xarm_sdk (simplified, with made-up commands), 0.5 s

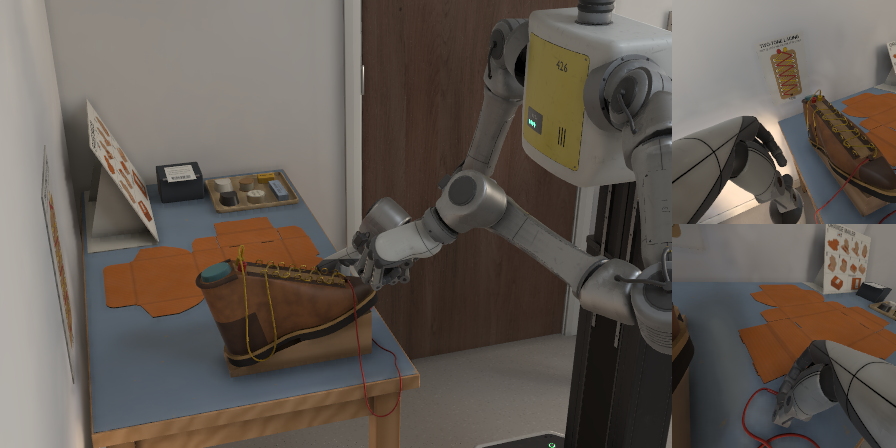R 525 -151 3, 20 32 -93, 64 -76 -12, 0, tips 19 44 122, 20 58 123, 7 47 76, -11 44 68. L 520 172 231, 8 -36 -93, -100 0 -9, 4, tips 17 -36 122, 19 -65 123, 7 -47 80, -11 -43 71. Base. Camera 941 1406 935, -24 -88 -41, -96 27 -2
right.set_servo_cartesian([525.5, -150.7, 3.0, -172.6, -21.1, 37.7])
right.set_gripper_position(0)
right.move_thumb(18.5, 43.9, 122.5)
right.move_index(19.5, 57.6, 123.4)
right.move_middle(7.1, 47.3, 76.4)
right.move_ring(-10.9, 43.9, 68.3)
left.set_servo_cartesian([520.3, 171.6, 231.2, -174.8, -20.8, -91.6])
left.set_gripper_position(34)
left.move_thumb(17.2, -35.7, 122.2)
left.move_index(18.7, -65.1, 123.3)
left.move_middle(7.1, -47.0, 79.9)
left.move_ring(-10.7, -43.2, 71.1)
base.move(0.0, 0.0, 0.0)

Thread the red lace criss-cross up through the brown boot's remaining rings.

right.set_servo_cartesian([523.0, -151.4, 25.1, -172.6, -21.1, 37.6])
right.move_thumb(18.6, 47.3, 121.5)
right.move_index(19.5, 54.7, 122.6)
right.move_middle(7.2, 47.4, 70.6)
right.move_ring(-10.9, 44.9, 63.2)
left.move_thumb(17.1, -36.0, 122.1)
left.move_index(18.6, -65.2, 123.3)
left.move_middle(7.0, -47.0, 80.0)
left.move_ring(-10.7, -42.4, 71.0)
